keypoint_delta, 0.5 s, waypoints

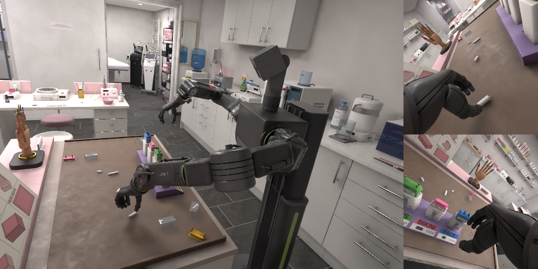R -134 385 1157, 1 100 0, -98 1 -18, 35, tips 13 16 105, 18 63 105, 4 63 105, -11 64 103, -23 66 92. L -191 555 690, 0 100 0, 83 0 -56, 30, tips 13 -18 104, 17 -61 105, 3 -61 105, -11 -61 102, -24 -63 92. Base. Camera 1452, 4 35 93, 99 -10 0

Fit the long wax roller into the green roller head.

R500500500496500499504500501t500500500i500500500m500500500r500500500l500500500 L499530498495501503506501497t500496500i500504500m500504500r500504500l500504500 B500500500
